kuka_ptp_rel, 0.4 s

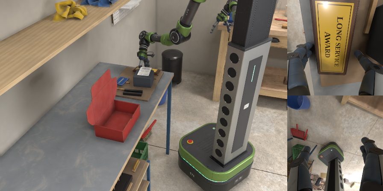R joints 40 14 83 40 -101 88, 484 -463 124, 0 0 -100, -51 -86 0, 126, tips 0 -75 146, 12 74 147, -12 74 147. L joints 5 16 62 -40 -105 -64, 473 335 26, -15 7 -99, -54 83 14, 109, tips 0 59 145, 12 -65 146, -12 -70 146. Torso joints 755. Base. Camera -1025 1384 1026, 68 -48 -55, -58 -81 -2

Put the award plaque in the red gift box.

R: PTP_REL {A1 0.00, A2 -0.03, A3 0.05, A4 0.00, A5 -0.01, A6 0.00}
L: GRIP(102.9)
L: SET_index({index_x 0.0, index_y 5.2, index_z -0.7})
L: SET_middle({middle_x 0.0, middle_y 4.0, middle_z 0.6})
